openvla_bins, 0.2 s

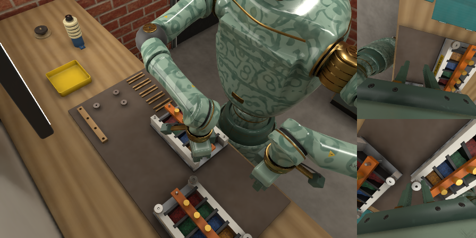R 52 105 766, -1 57 82, -17 -81 56, 24. L 222 163 670, -1 57 82, -76 53 -37, 36. Base. Camera 1597, 1 -57 -82

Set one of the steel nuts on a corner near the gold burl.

129 131 132 128 128 128 41 128 128 128 128 128 128 84 128 128 128
